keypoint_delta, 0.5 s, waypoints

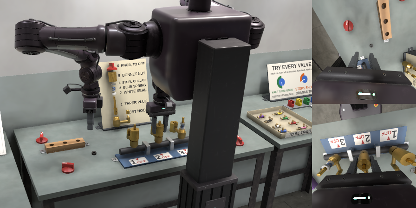R 63 790 1566, 0 100 0, -92 0 -39, 36. L -206 741 1479, 0 100 0, -6 0 100, 32. Base. Camera 896, 2 40 92, 100 -6 0

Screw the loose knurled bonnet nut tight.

R500499499499501478502501522 L500500500 B500500500
